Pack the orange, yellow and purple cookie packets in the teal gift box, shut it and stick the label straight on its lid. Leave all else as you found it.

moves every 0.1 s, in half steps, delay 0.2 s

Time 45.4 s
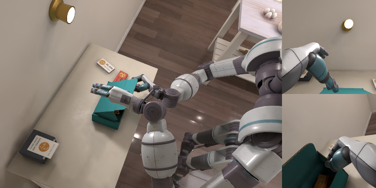C557 R532750412409539490489500599000t524546652i525569655m508555585e666755464 L504711376458574552589546505119t522513652i530371653m505371655e580729246

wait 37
L500500502
R502500500t500501500i500499500 L505502505
R502498500t500499500i500501500 L510506508500498502500
L513508512500496500500
R502498500t500499500i500501500 L513508512
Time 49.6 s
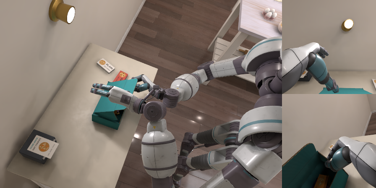C557 R532750412409539490489500599000t524546653i524569655m508555585e666755464 L505711376458574552589546505119t522514652i530370653m505370655e581730247

R514498497500496498500t500499500i500501500
R527496492501490496500t500498500i500502500 L503504504
R545492489501482496500t500496500i499504500e533480542
R553490491501476496500t500497500e543470559 Lt500502500
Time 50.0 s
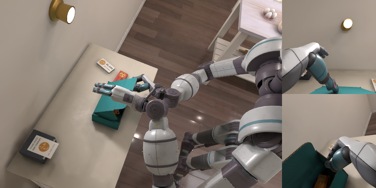C557 R534749412409540488487500599000t524545653i524571655m508555585e668755465 L506712378457574551588546507119t522513652i530370653m505370655e581732249

R551486510503470493500i499503500e550450584
R540484535502466491500t499499500m500500503e552428604 Lt499502499
R525478562504464489500t499498500i500502500m500499504e551398626
R509482576504460489500i500502500m500499505e547380629 Lt499502499
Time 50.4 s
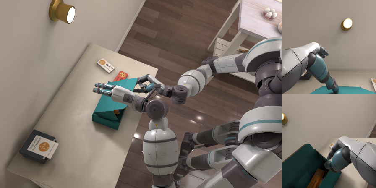C557 R544747411414544474471499596003t524541653i524575655m508555585e677746481 L506712378457574552589546507119t522513652i530370653m505370655e581732249

R478486570504460489500t499498501m500499504e523380612
R447494558504460489500t499499501m500500503e491396586 L502504500
R415494542504460489500m500501502e457414560 L506506499
R399502533504460489500t499500500e434428546 L510516500
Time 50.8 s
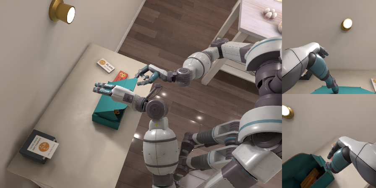C557 R544745423427551454447500585006t522539653i524577655m509553591e681724502 L507712378457574551588546507119t521514652i530370653m505370655e581732249

R387498525504462491500e415432534 L515520503
R384500524504464491500e403432524 L521526504
R381498516502464491500e391432514 L523524503500500502500
R380504510504464491500e385444499 L525526503
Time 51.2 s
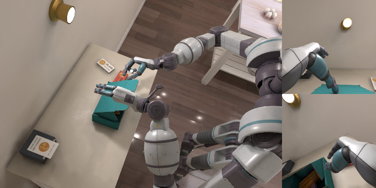C557 R525746428445557439427502568007t521539653i524577655m509554592e666711508 L509716378458575551589546507119t521514652i530370653m506370655e583734249

R381514496504464491500e378456484 L523532503
R383518479504464491500e372456471 L522526506t501501500
R400530461504464491500e370450465 L520530506
R418534448506466491500 L520528506t501502499
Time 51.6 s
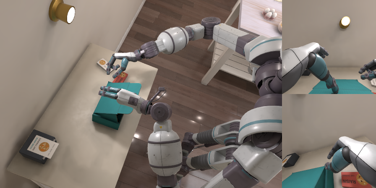C557 R503748428466561429412506548007t521539653i524577655m509554593e642701506 L513720379457574551588547507119t521514652i530370653m506370655e588737248

R434536438507468493500 L517528505
R447540429507466493500 L518530507
R463540430505468493500 L518530507t502502499e516510501
R478534435505472493500 L518530509t502504499e515510501
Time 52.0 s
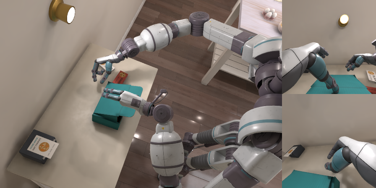C557 R488755417487565425404511526007t521539653i524577655m509554593e620695497 L517726380457574551588547507119t522514652i530370653m506370655e592740249

R492526451503480495500 L514528507t501505498e515510501
R499518464502486498500 L512522508t500506498e515510503
R502510481502492498500 L509512504t498505498
R502502491502496500500 L505506503t498504498
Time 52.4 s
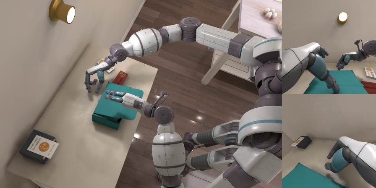C557 R485762406503567425401515509007t521539653i524577655m509554593e612699488 L520731382457574551588546507119t524516651i530370653m506370655e594741249

Lt497502498
L500502500t497501499
Lt497500499
Lt497500500
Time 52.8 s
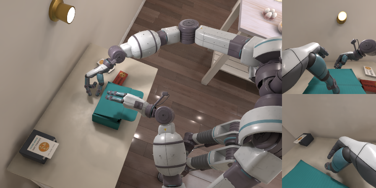C557 R486763404506567426401515506007t521539653i524577655m509554593e611700486 L521733382457574551588546507119t523519649i530370653m506370655e595742249

Lt498499500
R502500498 L502508500
R507500496 L506518501t499499500
R511500494 L511532504t500500499
R515500495 L516540509
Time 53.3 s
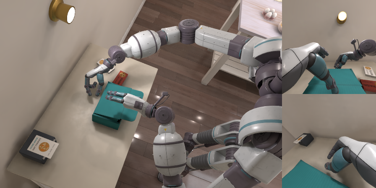C557 R485763404506567426401515506007t521539653i524577655m509554593e611700486 L521733382457574551588546507119t520519649i530370653m506370655e595742249

R511500494 L520550510t501501500e527516503
L522558508e530516498
L512558508496504503500t501500501e525510493
L500554510495508505500e515504493
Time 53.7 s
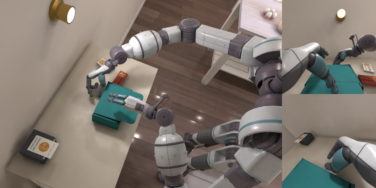C557 R488763402506567426401515506007t521539653i524577655m509554593e612700488 L524741384457574551588546507119t520518648i530370653m506370655e600745249

L488542511495508507500e503498495
L482534510t500499500
L491520506
L508506500
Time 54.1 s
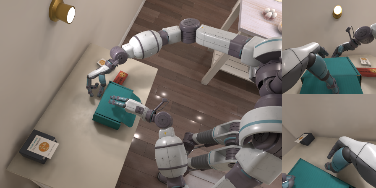C557 R488763402506567426401515506007t521539653i524577655m509554593e612700488 L525751385458575551587548501119t522519649i530370653m506370655e602745248

L527494492500496502500t497498501
L541482483502494502500t497499500
L550470477506492499500e530506488
L554460477505490497500t498500500e526504488
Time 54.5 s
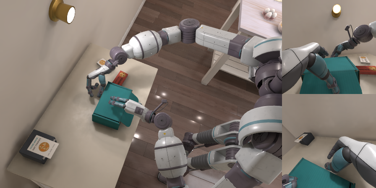C557 R488763402506567426401515506007t521539653i524577655m509554593e612700488 L528751384458575551588548502119t522518649i530370653m506370655e606747247

L547450480505492495500t499498502e515502495
L532446487504494497500t501497503e504502501
L517454492502496498500t501497502
L507462496t501498501
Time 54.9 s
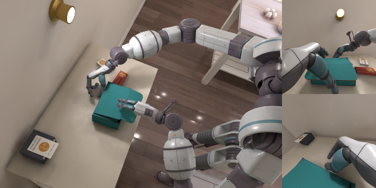C557 R488763402506567426401515506007t521539653i524577655m509554593e612699488 L537745380457574551589546508119t520518650i530370653m506370655e609747245

L502474500
hold
hold
hold
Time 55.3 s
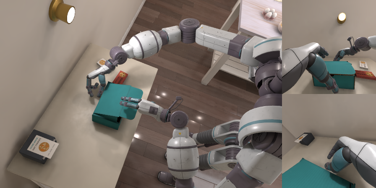C557 R488763402506567426401515506007t521539653i524577655m509554593e612700488 L539737379457574551589545510119t521514652i530370653m506370655e608747247

L492486502
L485472505
L475470507e468494515
L468484511e470494514
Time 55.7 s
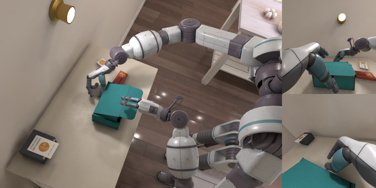C557 R488763402506567426401515506007t521539653i524577655m509554593e612700488 L538735380457574551589545510119t521514652i530370653m506370655e607747247

L464500512e476494511
L466514511
L463522510498502502500
L457526511
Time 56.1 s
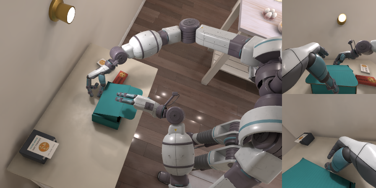C557 R488763403506567426401515506005t521541653i524577655m509554593e612699488 L531733382457575551589544510119t521517651i530370653m506370655e601746250

Rt500496501 L453530512502496500500t501493503
L453532510505490497500t501491504
Rt501494501 L454534505509486492500t501489504e502518528
Rt501494501 L455532501508484490500t501491503
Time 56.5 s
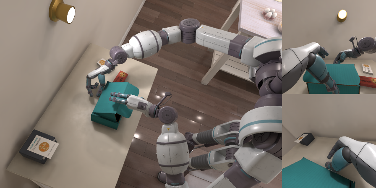C557 R488763403506567426401515506003t521542653i524577655m509554593e612700488 L524737384458575551589544510119t521520650i530370653m506370655e600746252

R502502498500500500500t501493501 L459526498512480487500t501493502
L466518495514476487500
Rt500494501 L482514491512474489500
L496512489509474494500
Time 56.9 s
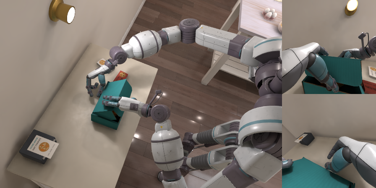C557 R488763403507567426401516505007t522539653i524577655m509554593e612700488 L515743384458574552591534526119t522511653i530370653m506370655e601751260

L504514489509474494500t502497501e528526535
L505514487511474494500e527524533
Rt498497500 L506512489512478489500t506497502
L506516489511482485500t508497502m498502500
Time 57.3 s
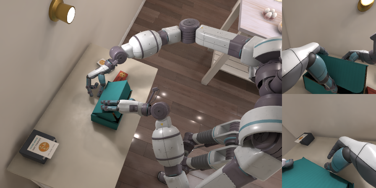C557 R488763403506567426401516505008t523538654i524577655m509554593e612700487 L515745381453574549587529539119t517513652i530370653m507368654e605755265

L508516490513490483500m496504500
Rt498497500 L513518491512498479500t509498501m495506500
R502502498 L515520493510506478500t508498501m494507501
L511514496510510480500m494505501
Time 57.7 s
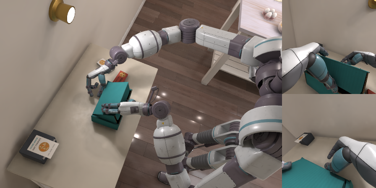C557 R488763403506567426401516505008t522538653i524577655m509554593e612700487 L517747380455574550586520547119t521512652i530370653m511367653e608758268

Rt500499500 L510516498508512480500t503499500
L508516498508510480500t501500500m494504502
Rt501501500 L506510501t498501500m495505502
Lt495502500m496506502
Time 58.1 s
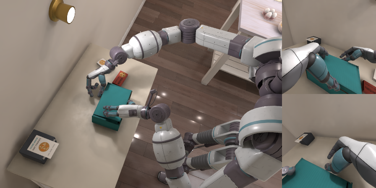C557 R488763402506567426401515505009t520536653i524577655m509554593e612700488 L519749379469576557591507541119t527511653i530370653m506368654e609757264

Rt501502500 Lt496502499
hold
Lt499500500m499506501
Rt500501500 Lt499500500
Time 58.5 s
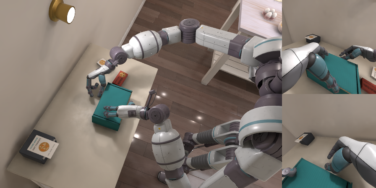C557 R488763402506567426401515505007t521538653i524577655m509554593e612700488 L520750379471576558592504540119t522514652i530370653m504369655e608756263

Lm500507501
hold
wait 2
Lm500505500
Lm500504500
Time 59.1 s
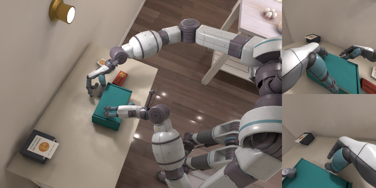C557 R488763402506567426401515505007t521539653i524577655m509554593e612700488 L520750379472576558592504540119t521514652i530370653m505371655e608756263

hold
hold
Lm499502500
Lm499501500
hold
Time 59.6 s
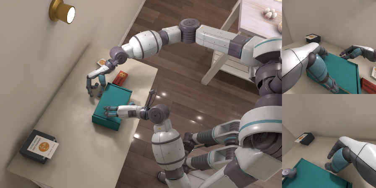C557 R488763402506567426401515505007t521539653i524577655m509554593e612700488 L520750379472576558592503540119t521514652i530370653m506372654e608756263

hold
Lm500500501
hold
hold
hold
Lm499499500
hold
hold
Lm499498500
hold
hold
hold
Lm499498500
hold
hold
Lm499497500
hold
hold
hold
hold
Lm499498499
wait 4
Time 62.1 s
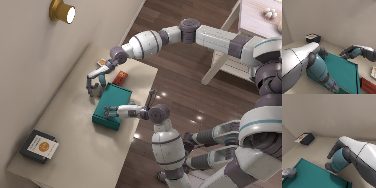C557 R488763402506567426401515505007t521539653i524577655m509554593e612700488 L520750380472576559592503540119t521514652i530370653m506369654e608756264

hold
hold
Lm499499500
hold
hold
Lm499500501
hold
hold
hold
hold
hold
hold
hold
hold
hold
Lm499500499
hold
hold
hold
hold
Lm499500501
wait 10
Lm499501500
hold
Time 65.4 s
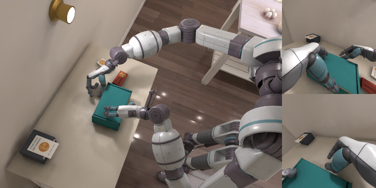C557 R488763402506567426401515505007t521539653i524577655m509554593e612700488 L520750379472576559592503540119t521514652i530370653m506370654e608756263

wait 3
L500500500t500497501i500501501
L498486500t500491501i500509501m500504500
L495468497500502500500t500488501i500513501m500508500e478492501
L484450483495504507500t500487500i500514500m500510500e466478483
R500498500 L473444461487506515500t500489500i500511500m500511500e465466460
R498488500 L459446439482508524500t500489500i500510500m500511500e470452435
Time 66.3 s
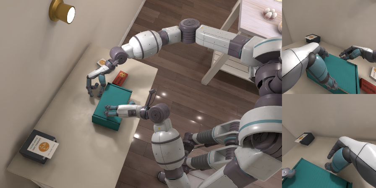C557 R488763402506567426401515505007t521539653i524577655m509554593e612700488 L520747379472576559592503539108t521505653i530380655m506374654e607756264

R494478499500498502500 L450458425479510529500t500489500i500510500m500511500e479444417
R495472497501496506500 L440474418478510531500t500489500i500510500m500511500e487440407
R496466493500494512500 L432486420478510531500t500489500i500511500m500511500e496440411
R500466488502492520500 L427504425478510531500t500489500i500511500m500511500e506444419
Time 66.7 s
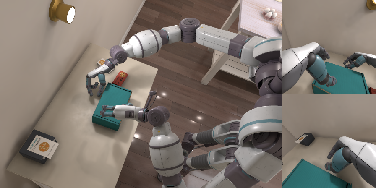C557 R487761403506567426401515505007t521539653i524577655m509554593e612699488 L512737369464578552592520534080t522491653i530393654m506388654e601747252

R505470483501490526500 L426520429480510531500t500491500i500511500m500511500e514452430
R506472480502488530500 L427536431480508533500t500491500i500511500m500511500e519464443
R510470478503486534500 L427548433482508532500t500492500i500504500m500511500e524476458
R519466474503486532500 L427556435482508530500t500493500i500504500m500510500e525488472
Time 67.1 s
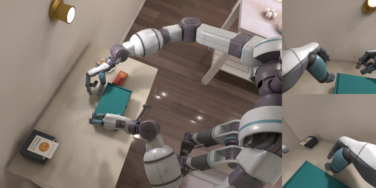C557 R487754400502569427400502500007t521539653i524577655m509554593e613699489 L497736353451576543587544522053t521478653i530407654m506402654e601736236

R533468471502488528500 L427556435482508530500t500498500i500503500m500505500e528500486
R556474472500492518500 L429556433480508531500t500498500m500504500e530512496
R576482474 L431552431480508533500m500501500e532524508
R588484474 L432546428480508533500t501490498i500506499m500504499
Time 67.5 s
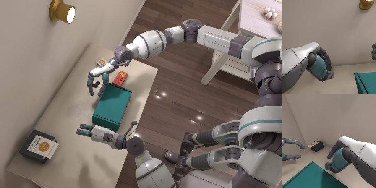C557 R490748395493570429402481491007t521539653i524577655m509554593e618702491 L482746339438569536576564510036t521470653i530414654m506414654e605732229

R588484474 L434538428480508533500t500499500i500501500m500501500
R583490475 L442528434481506528500t500496500i500503500m500502500
R575500476e545514519 L450522445482506524500t499504501i500497501m500499501e539568570
R558516482e535518511 L457512462488504519500m500499500e531570583
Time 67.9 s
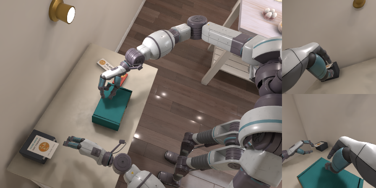C557 R506744390491570429403477490007t521539653i524577655m509554593e627700499 L467754325425559531560580495027t522465652i530419654m506417654e611738232

R536536488e523520501 L464508473491502514500e513546563
R519552494e513522495 L477508486493500507500t500501500e495516526
R507548496e507518494 L486500493495500505500e489496498
R504538497e503512495 Le495498497
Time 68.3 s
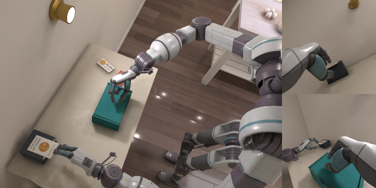C557 R518747386491570429403477490007t521539653i524577655m509554593e634704501 L458757316419551529549586486032t521468653i530416655m506416654e617750246

R504532499e501510496
R502522502e502506498
Rt497497501e501506496
Rt495495501
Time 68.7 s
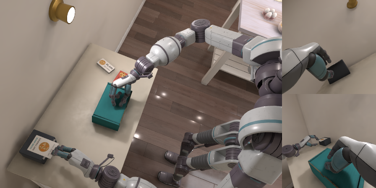C557 R519754386492569428403477489004t525542652i524577655m509554593e635706500 L457757315418550528547587484032t521468653i530416655m506416654e616750246

Rt493493502
Rt492493502
Rt491492502
Rt490491501
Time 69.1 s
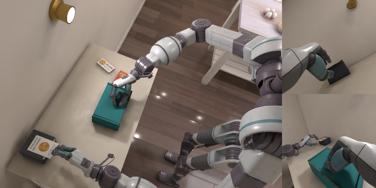C557 R519754387492569428403478489003t526543652i524577655m509554593e635706500 L457757315418550527547587484032t521468653i530416655m506416654e616750246

Rt489491501 L496500499
Rt488490501
Rt488489501 L496500499
Rt487489501
Rt487489501
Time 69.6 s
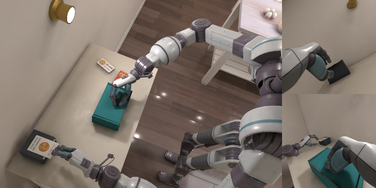C557 R519754386492569428403478489004t525542652i524577655m509554593e635706500 L457757315418550527547587484032t521468653i530416655m506416654e616749246

Rt486488501
L494500501t500498500i500503500m500501500
Rt485487501 L487500505t500495500i500506500m500505500
L476500511i500506500
Rt485486502 L464500514t500496500i500506500m500505500
Rt485486502 L458500515500498500500t500496500i500506500m500505500
